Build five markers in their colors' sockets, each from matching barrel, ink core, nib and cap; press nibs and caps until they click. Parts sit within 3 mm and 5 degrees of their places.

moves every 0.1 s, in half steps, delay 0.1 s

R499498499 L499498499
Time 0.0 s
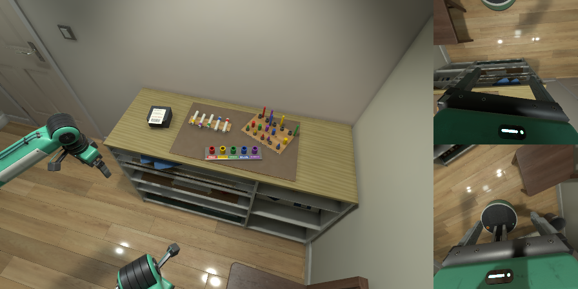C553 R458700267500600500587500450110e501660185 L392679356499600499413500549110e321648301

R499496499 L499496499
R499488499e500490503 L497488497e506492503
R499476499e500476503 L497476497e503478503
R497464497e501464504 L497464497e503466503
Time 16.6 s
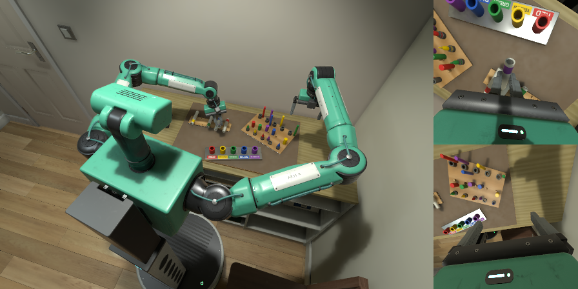C553 R601693433500600500596500473110e597650340 L507738457521595475403517484017e405665473

R496496498 L563482447464484493500e541546495
L564480449464484493500e543546493
L564482449465484491500e539546492
L564482449464484490500e539548489
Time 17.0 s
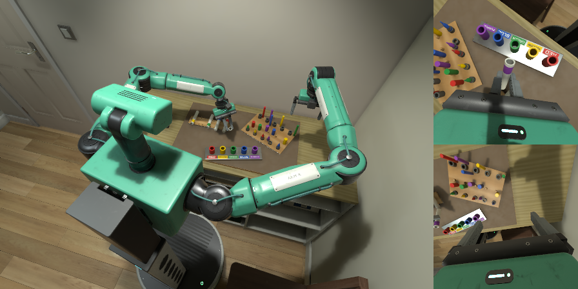C553 R601693433500600500596500473110e597650340 L521735446529584454406516469017e413674472

L563482450464484493500
L564480452464484493500
L563484450465484491500
L566478453465482491500
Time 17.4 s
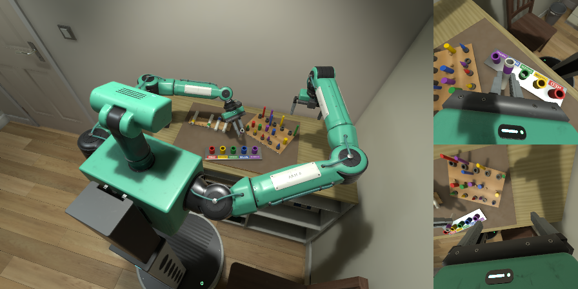C553 R601693433500600500596500473110e597649340 L535732436540568438412510454017e421684469

L564478455465482491500e539546480
L561480454465484491500
L540494469472488493500
L519506485480490496500
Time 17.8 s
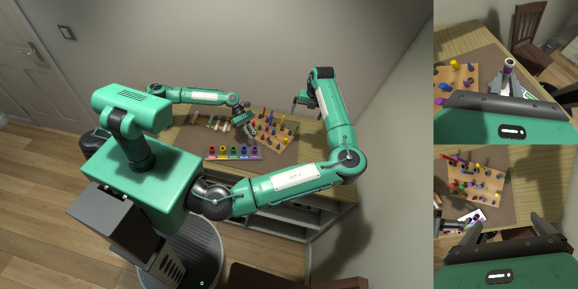C553 R601693433500600500596500473110e597650340 L547728428549551430417503444017e427691466

L503508494
L497502497496498498500
L497498497
hold
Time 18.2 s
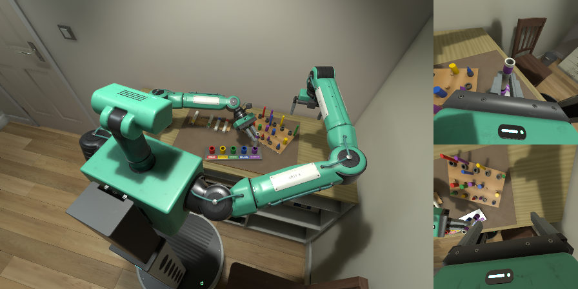C553 R601693433500600500596500473110e597650340 L550729426554544428420499440017e428697464

hold
hold
L497510497503500500500
L497520494
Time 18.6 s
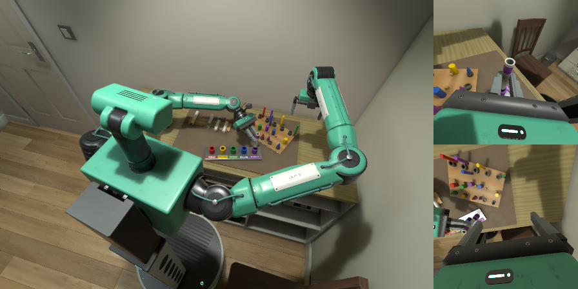C553 R601693433500600500596500473110e597650340 L550730426554543428420499440017e428697464

L497522494
L497522497
L497532500
L497542500
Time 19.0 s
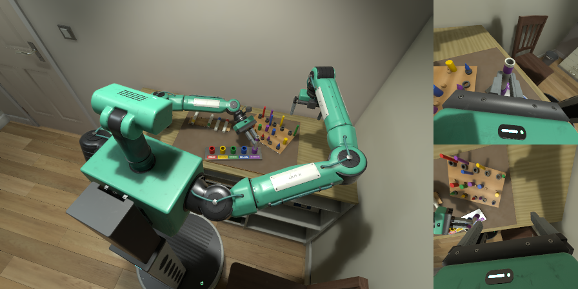C553 R601693433500600500596500473110e597650340 L550735425553544428420499440017e428700463

L497540500
L497526500
L496514498e507502496
Le507496499
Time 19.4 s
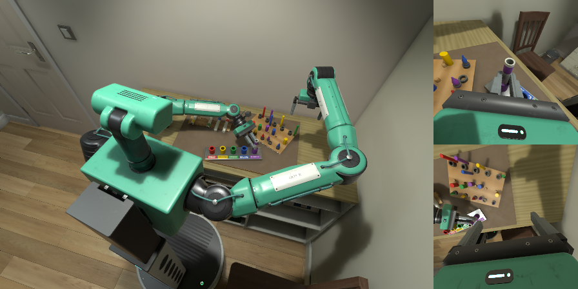C553 R601693433500600500596500473110e597650340 L550742425554544428420499440017e428704461

hold
hold
L497498500500500500500
hold
hold
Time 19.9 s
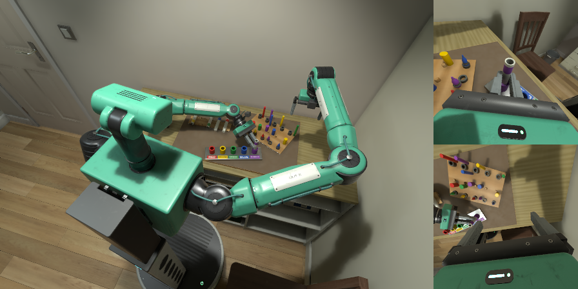C553 R601693433500600500596500473110e597650340 L550742425554544428420499440017e428704461

hold
L499498499500500500513
hold
hold
L496496498501500499500
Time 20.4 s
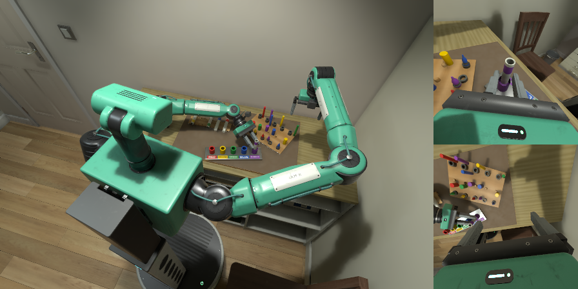C553 R601693433500600500596500473110e597650340 L551742425554543428420499440030e429704461

hold
hold
hold
L487496515508500506500
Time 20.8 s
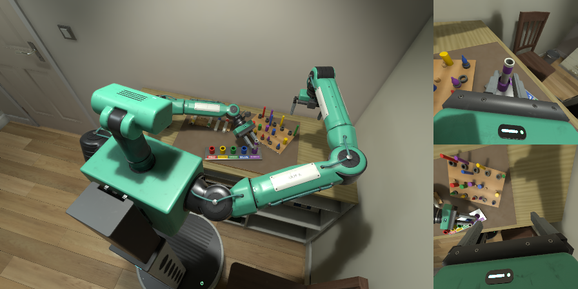C553 R601693433500600500596500473110e597650340 L550742425554544428420500440030e428704461

L473490530518500513500
L463476542525500518500
L457468545527500521500
L450474552530500524500e489410521
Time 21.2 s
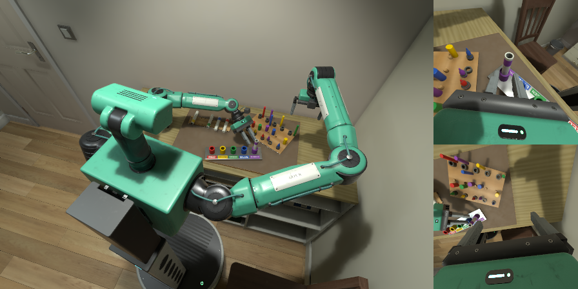C553 R601693433500600500596500473110e597650340 L544739433548560436420499440030e425691466

L441488557530500524500e481416518
L437496558530500524500e477426513
L435498560530500524500e483436511
L434496558530500524500e486434505
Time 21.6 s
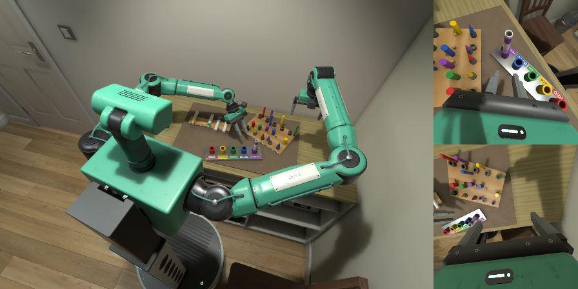C553 R601693433500600500596500473110e597650340 L532737446536580452420499440030e420674470

L435496560532500523500e486436502
L437496558532502523500e489444500
L435496560530500524500e492444497
L435496560529500522500
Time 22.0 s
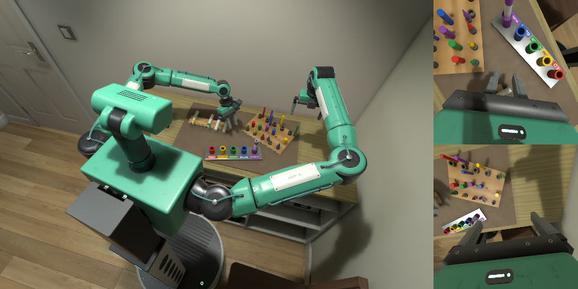C553 R601693433500600500596500473110e597650340 L520737457523592469420499440030e417664470

L435494560529500522500
L434494561530500524500
L437494558529500522500e498458491
L448494547525500518500
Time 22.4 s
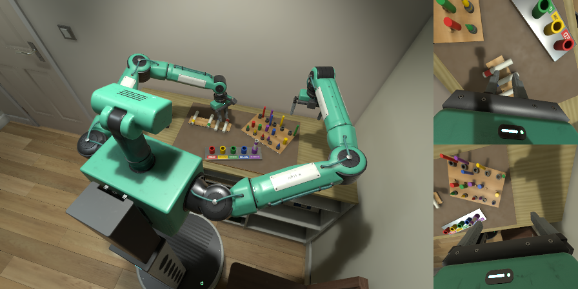C553 R601693433500600500596500473110e597650340 L505736471505600492421499439030e414651469

L463494531518506513500
L481496515510532507500
L493498504504562502500e500512503
L496500498500590500500e498516504
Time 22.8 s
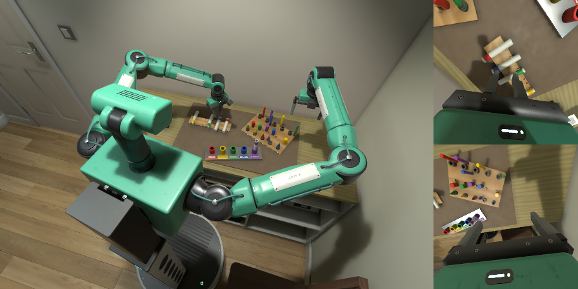C553 R601693433500600500596500473110e597650340 L501735476499600500412499452030e413648468

L496498498500606500500
L499498499500612500500
L499500499500612500500e500524506
L499498499500612500500
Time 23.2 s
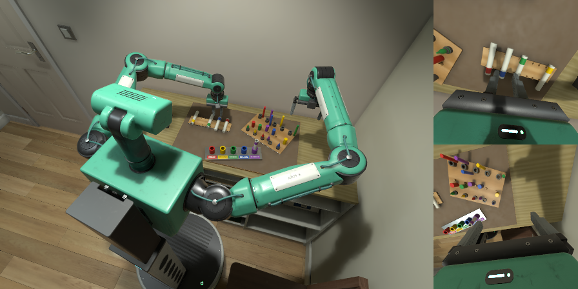C553 R601693433500600500596500473110e597650340 L501736476499600500403499525030e412652470

L497498500500614500500e498518504
L496500498500614500500
L497498500500614500500e500518503
L497498500500612500500
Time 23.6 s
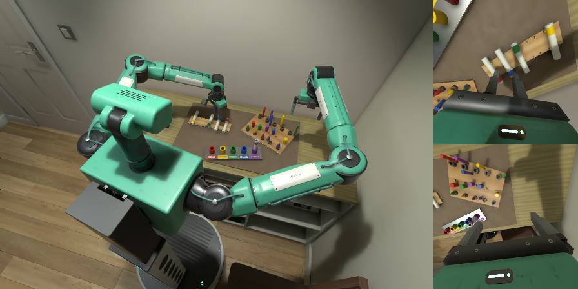C553 R601693433500600500596500473110e597650340 L501735476499600500453500588030e411655471

L499498499500612500500e501514501
L499498499500614500500
L497498497501612499500
L496498498500612500500e500518503
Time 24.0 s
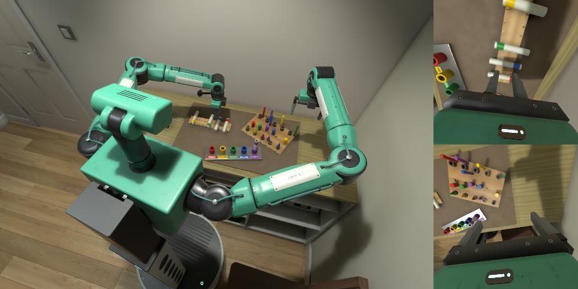C553 R601693433500600500596500473110e597650340 L501735476499600500532501595030e410658471

L496498498500612500500
L497498500500614500500e503508500
L497498500501612499500
L499498499501614499500
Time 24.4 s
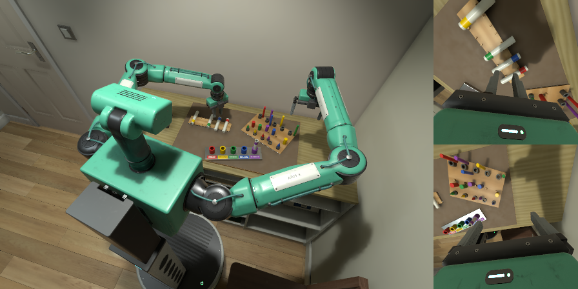C553 R601693433500600500596500473110e597650340 L501736476499600499591501541030e409661472

L497500497500606500500e504516502
L497506500493570501500
L497510500486528502500
L497520500479508503500
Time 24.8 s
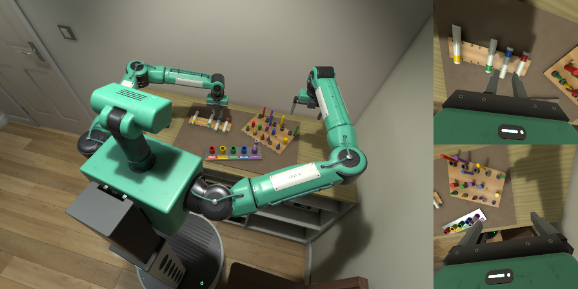C553 R601693433500600500596500473110e597650340 L501737476498600495598501481030e410665472

L497526500473504506500
L499528501469504507500
L499528499469506507500
L497526500470506506500e534536490
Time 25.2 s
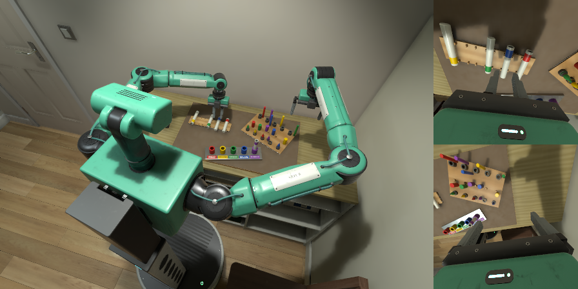C553 R601693433500600500596500473110e597650340 L501742476493597476597501477030e413671472

L497524500473504506500
L497518500477502505500
L497514497484502504500
hold
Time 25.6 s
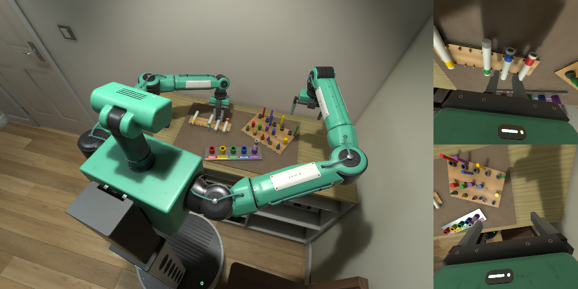C553 R601693433500600500596500473110e597649340 L501747476489590459597500474030e419678470

hold
hold
hold
L497508500500502500500
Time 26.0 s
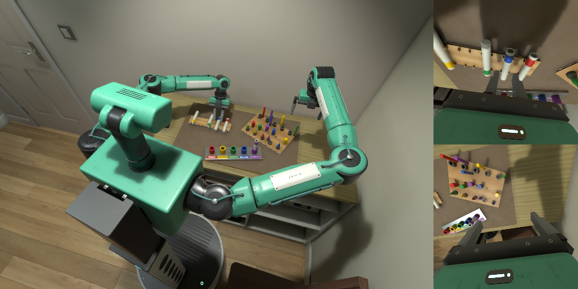C553 R601693433500600500596500473110e597649340 L501747476488590458597501474030e420679469

L496518501
L496526498500502500500
L496528498
L496524498
